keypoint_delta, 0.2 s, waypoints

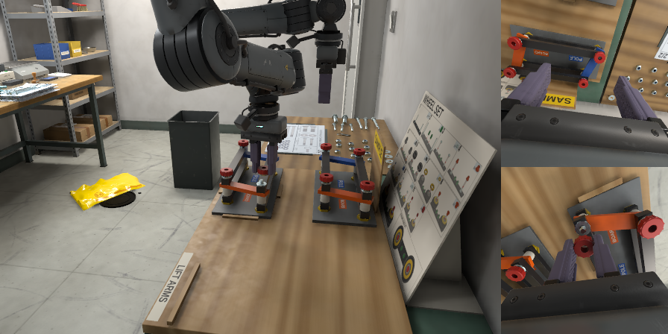R 28 354 855, 1 100 0, -93 0 37, 28. L 191 217 1020, 0 100 0, 19 0 98, 94. Base. Camera 1267, 0 38 92, 100 1 0

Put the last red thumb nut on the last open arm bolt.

R498501493490501505508501497 L500500500 B500500500
